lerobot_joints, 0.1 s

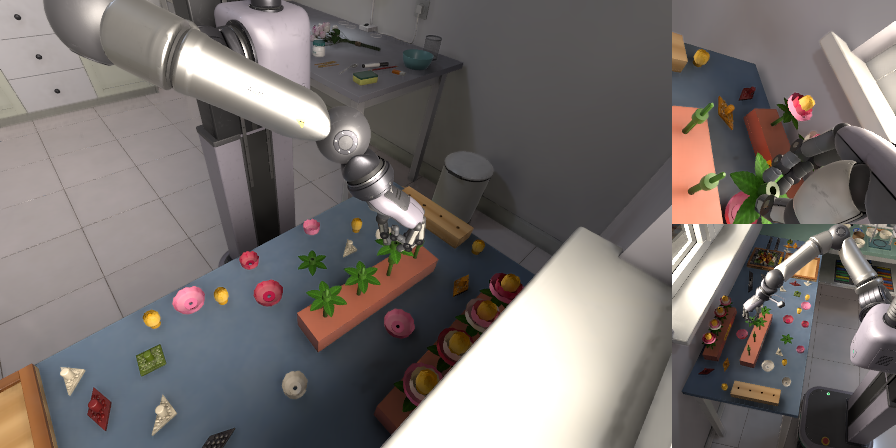R joints 131 43 42 107 -82 -31 25, 532 -96 163, 0 1 -100, 85 53 0, 8, tips 12 28 104, 20 49 105, 5 50 105, -8 35 52. Torso joints 703. Base. Camera 723 -423 549, -51 50 -70, 66 75 6
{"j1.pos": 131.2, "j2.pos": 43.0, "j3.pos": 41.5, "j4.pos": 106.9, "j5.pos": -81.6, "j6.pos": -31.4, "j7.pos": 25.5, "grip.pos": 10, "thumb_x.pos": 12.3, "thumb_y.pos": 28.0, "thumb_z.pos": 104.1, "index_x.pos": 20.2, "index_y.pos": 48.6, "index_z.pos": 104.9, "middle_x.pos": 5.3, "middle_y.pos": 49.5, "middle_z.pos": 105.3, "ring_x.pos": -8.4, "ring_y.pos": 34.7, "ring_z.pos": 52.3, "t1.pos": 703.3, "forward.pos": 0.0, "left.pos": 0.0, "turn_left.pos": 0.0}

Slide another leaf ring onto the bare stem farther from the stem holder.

{"j1.pos": 129.3, "j2.pos": 39.9, "j3.pos": 41.4, "j4.pos": 109.1, "j5.pos": -87.9, "j6.pos": -28.9, "j7.pos": 32.8, "grip.pos": 0, "thumb_x.pos": 12.0, "thumb_y.pos": 30.9, "thumb_z.pos": 103.3, "index_x.pos": 19.9, "index_y.pos": 47.5, "index_z.pos": 104.5, "middle_x.pos": 5.2, "middle_y.pos": 47.3, "middle_z.pos": 105.3, "ring_x.pos": -8.4, "ring_y.pos": 34.2, "ring_z.pos": 52.6, "t1.pos": 704.0, "forward.pos": 0.0, "left.pos": 0.0, "turn_left.pos": 0.0}
